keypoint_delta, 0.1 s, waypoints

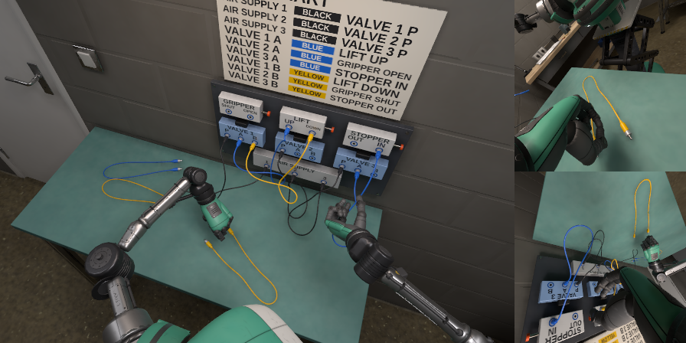R 234 781 477, 28 1 96, -56 81 16, 29, tips 15 25 125, 24 69 125, 6 69 126, -10 40 66, -21 39 59. L -137 1053 529, -1 100 0, -62 0 79, 0, tips 17 -40 106, 19 -51 107, 7 -45 63, -10 -43 56, -22 -42 51. Base. Camera 1104, -1 80 59, 100 1 0

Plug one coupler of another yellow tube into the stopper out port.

R457532495444500516448492504t500501500i500499500m500501500r500501498l500501498 L504502510486500503514500497t500513501i498485501m499501509r500502508l500502505 B500501500
